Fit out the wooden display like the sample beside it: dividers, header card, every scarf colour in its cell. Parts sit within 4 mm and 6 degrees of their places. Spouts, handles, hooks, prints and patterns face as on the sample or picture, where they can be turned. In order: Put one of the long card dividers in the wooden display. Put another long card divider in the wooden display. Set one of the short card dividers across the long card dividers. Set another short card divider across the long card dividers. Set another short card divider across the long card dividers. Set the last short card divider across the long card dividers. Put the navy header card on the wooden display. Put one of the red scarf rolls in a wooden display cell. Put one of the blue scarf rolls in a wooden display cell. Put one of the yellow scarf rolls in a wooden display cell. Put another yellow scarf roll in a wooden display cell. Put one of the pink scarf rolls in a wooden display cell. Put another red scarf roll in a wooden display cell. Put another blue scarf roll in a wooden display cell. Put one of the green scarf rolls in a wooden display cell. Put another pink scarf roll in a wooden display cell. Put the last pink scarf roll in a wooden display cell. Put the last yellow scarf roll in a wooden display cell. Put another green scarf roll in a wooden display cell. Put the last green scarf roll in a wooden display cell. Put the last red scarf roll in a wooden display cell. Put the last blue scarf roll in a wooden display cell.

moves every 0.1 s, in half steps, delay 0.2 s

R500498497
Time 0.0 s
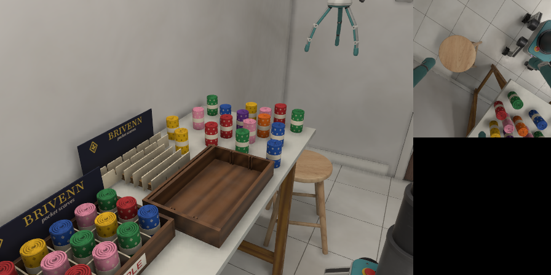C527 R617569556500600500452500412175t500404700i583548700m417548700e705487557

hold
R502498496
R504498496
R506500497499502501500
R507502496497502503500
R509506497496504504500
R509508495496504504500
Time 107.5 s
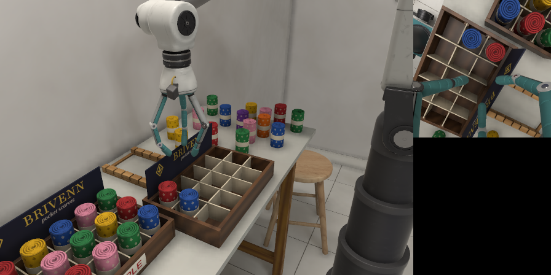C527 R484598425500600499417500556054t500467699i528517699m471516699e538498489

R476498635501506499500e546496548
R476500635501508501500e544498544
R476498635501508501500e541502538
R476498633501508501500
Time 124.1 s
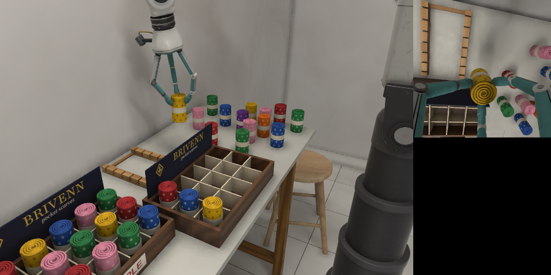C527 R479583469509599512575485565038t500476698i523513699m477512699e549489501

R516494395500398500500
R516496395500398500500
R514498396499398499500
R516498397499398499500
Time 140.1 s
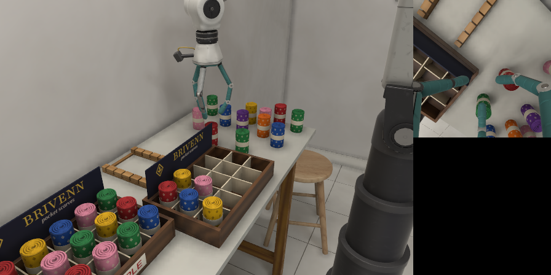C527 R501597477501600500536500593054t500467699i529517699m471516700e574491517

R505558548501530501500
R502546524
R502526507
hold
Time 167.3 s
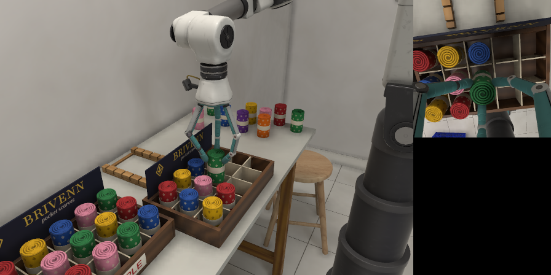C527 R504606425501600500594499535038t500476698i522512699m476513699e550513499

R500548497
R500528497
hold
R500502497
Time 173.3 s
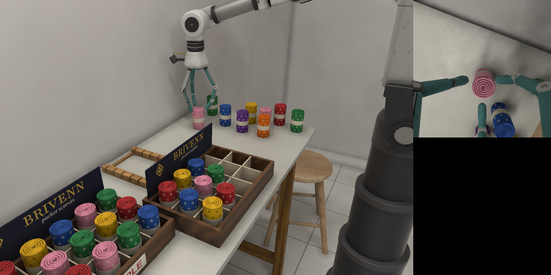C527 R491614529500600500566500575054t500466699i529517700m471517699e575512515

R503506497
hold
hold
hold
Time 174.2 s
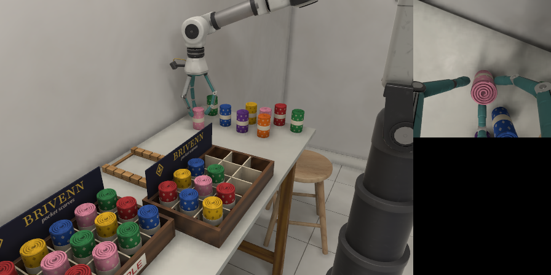C527 R491618529500600500566500575049t500469699i527515700m473516699e574514514

Rt500505500i495497500m504498500
Rt500501499i497499499m502499499
Rt500506498i491495497m509495497
Rt500511497i484491495m516491495
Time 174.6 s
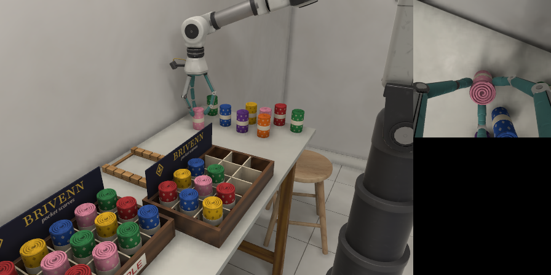C527 R491618529500600500566500575041t500475700i523513700m475514700e574514514

Rt500514496i481490493m519490494
R501494496i482490494
R501484496
R503470494500498500500t500512497m518489494
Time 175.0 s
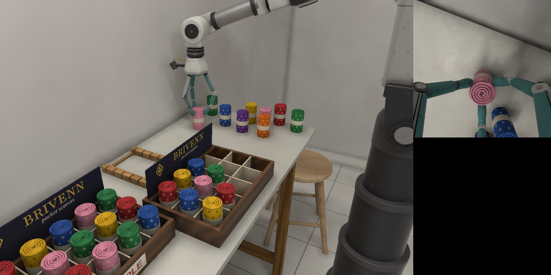C527 R491618529500600500566500575038t500476699i522513699m476514699e574514514

R513446480500494500500i482490494
R525430461500486500500
R543428430500476500500
R557438406500466500500e559460530
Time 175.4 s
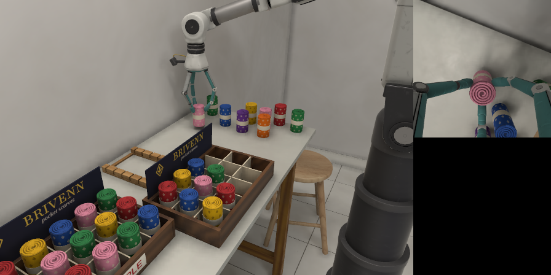C527 R491615528500600500565500576038t500476699i522513699m476513699e575512515

R568456388500460500500
R572468381499456499500
R574478378500456497500
R574486378500456497500
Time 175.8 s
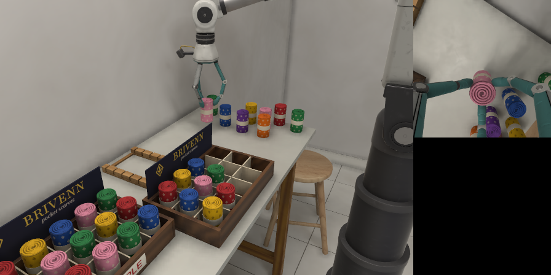C527 R500604513499600500549500587038t500476699i522513699m476513699e585505520

R573490377499456499500
R570494374499454499500
R564496371499454499500
R554498368499454499500e487500496
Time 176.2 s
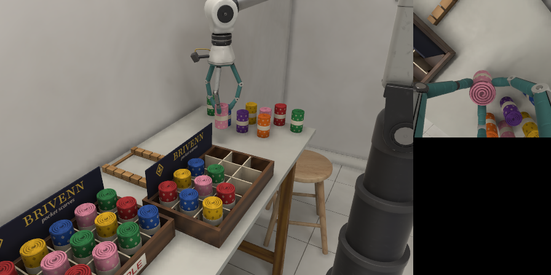C527 R511602496499600501528500596038t500476699i522513699m476513699e592503523

R537498363499454499500
R523498360499452499500
R507498357499454499500
R497498359499454499500
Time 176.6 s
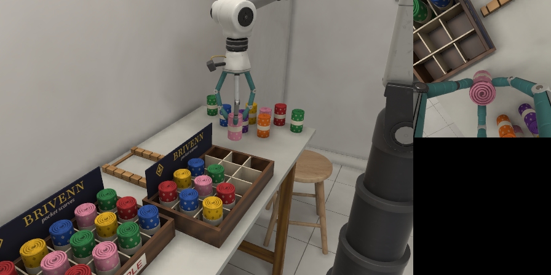C527 R521602472499600500499500600038t500476699i522513699m476513699e591503522

R492498359500456500500
R490498360500456500500
R490500363500458500500
R489500367500458500500e398514436
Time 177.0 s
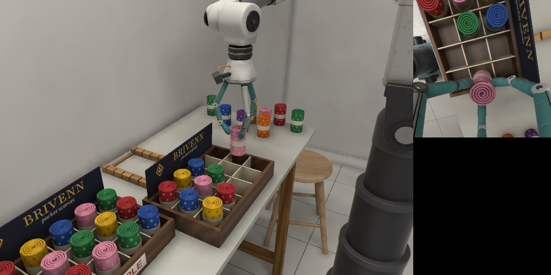C527 R521602448500600500472500596038t500476699i522513699m476513699e576506517

R489502373499460499500
R490504384500464500500
R492506411499472501500
R496506439499482501500
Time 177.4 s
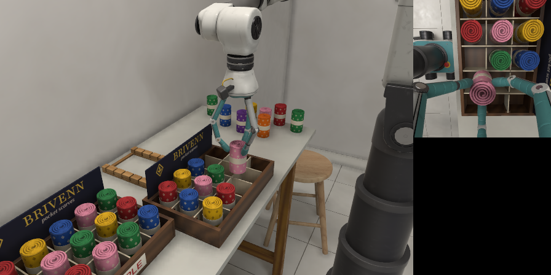C527 R519602427500600500450500587038t500476699i522513699m476513699e558509506

R500504467499490501500
hold
hold
R500498497
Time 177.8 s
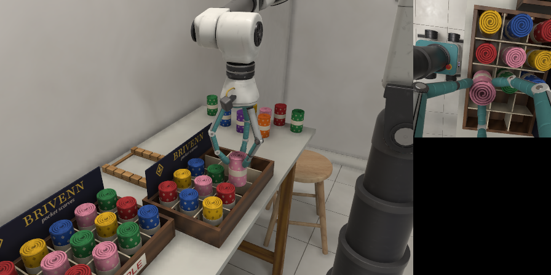C527 R518603417500600499442500581038t500476699i522513699m476513699e549511498

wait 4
R500500497
hold
R501500499501500499500
hold
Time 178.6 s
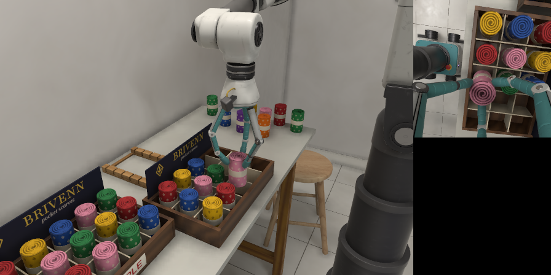C527 R518603417500600499441500581038t500476699i522513699m476513699e549511498

hold
R500498497m519490494
hold
R500506497
R500518497
R500540497
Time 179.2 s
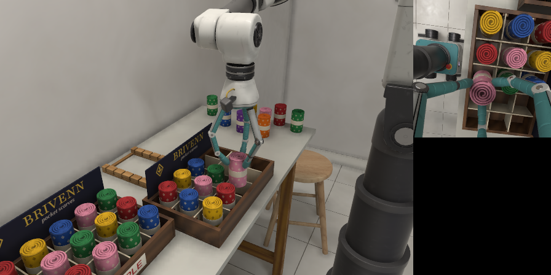C527 R518604417500600500441500581038t500476699i522513699m476514699e549511498

R500560497
R500566497
R500556497501500501500
R500538497
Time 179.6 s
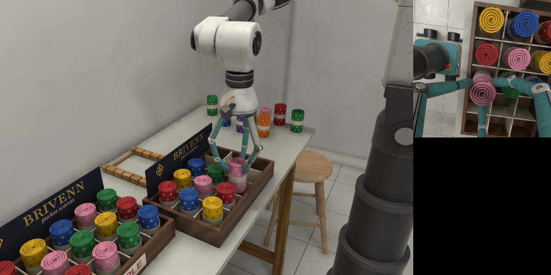C527 R518608417500600500441500581038t500476699i522513699m476514699e549514497

hold
R500506497
hold
hold
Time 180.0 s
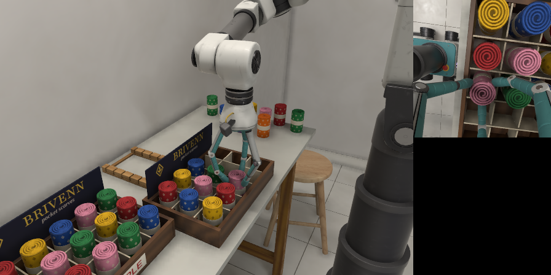C527 R517617417500600500441500581038t500476699i522513699m476514699e549519496

Rt500506499i490495498m510494498
Rt500501500i499500500m500500501
Rt500499500i501500500m499501500
Rt500498500i501501500m499501500
Rt500498500i501501500m499501500
Rt500498500i502501500m498501500
Rt500495500i505503500m496502500
Rt500495501m497501500
hold
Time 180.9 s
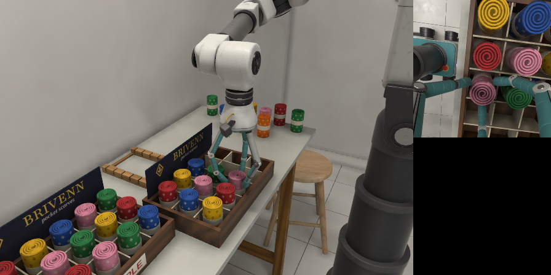C527 R517617417500600500441500581044t500473699i524514700m474515700e549519496

Rt500498500
R501492496
R501482496
R503462506
R508440521
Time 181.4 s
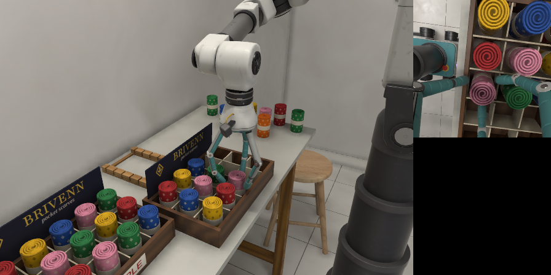C527 R518617417500600500441500581053t500467699i529517700m471516700e549519496

R516430550499502499500
R527438582497502497500
R537456608496502496500
R542472623496500496500
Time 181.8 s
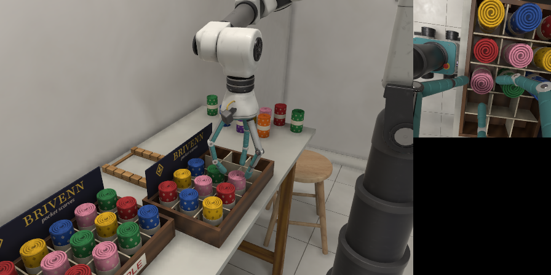C527 R518609420500600500441500581054t500467699i529517700m471516700e551514499

R542484629496500496500
R543492627496500496500
R543496627e631472558
R543498627497500497500e628470547
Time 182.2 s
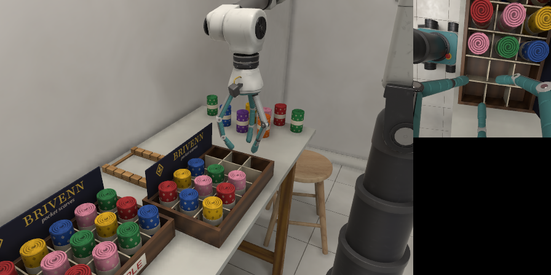C527 R525603439502600497442503581054t500467699i529517700m471516700e569507514

R540498627497502497500
R542498629496502496500
R540498627496502496500
R543498627
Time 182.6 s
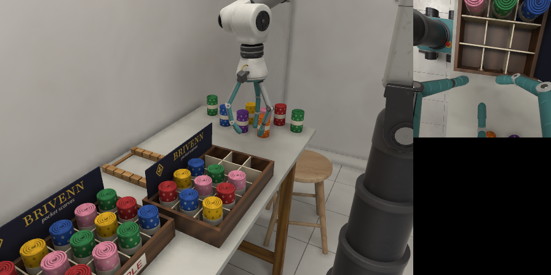C527 R532603461503600495442506581054t500467699i529517700m471516700e591503522

R542500626497500497500
R542500626497500497500
R540502624496500496500
R540504622e568490497
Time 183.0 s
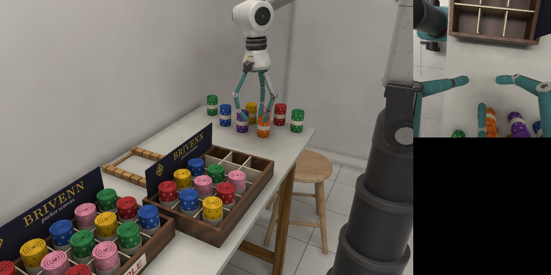C527 R539603482505600492443509581054t500467699i529517700m471516700e610500525

R539506620497502497500e558492496
R539508617497502497500e547490497
R537512613497502497500
R535518606497500497500
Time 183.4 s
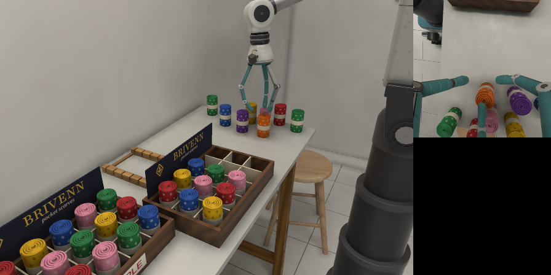C527 R545604501507599490443512581054t500467699i529517700m471516700e622499525

R530524585
R521526557
R511520529
R505510510
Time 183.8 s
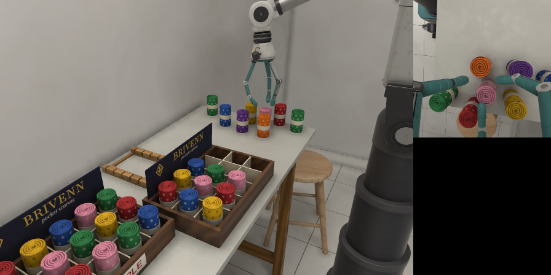C527 R552607521508599487444516581054t500467699i529517700m471516700e627499525

R501502501
hold
hold
R500504497
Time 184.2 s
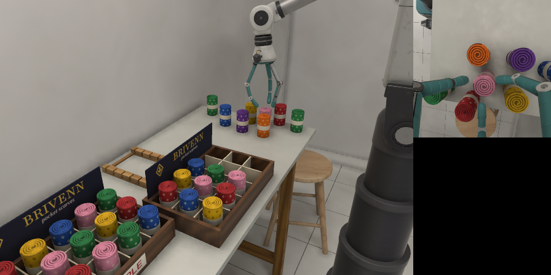C527 R553610526508599487444515581054t500467699i529517700m471516700e627500524

R500514494
R501528496500498497500
R501538496
R500538497
R500530497
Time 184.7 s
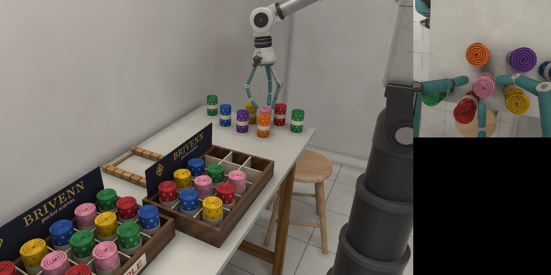C527 R553612525509599487444516581054t500467699i529517700m471516700e626500525

hold
R503506497
hold
hold
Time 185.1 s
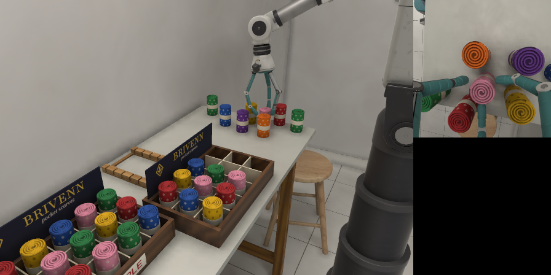C527 R553618525510599487443516581054t500467699i529517700m471516700e623503525

hold
R500496497
hold
hold
R498494496
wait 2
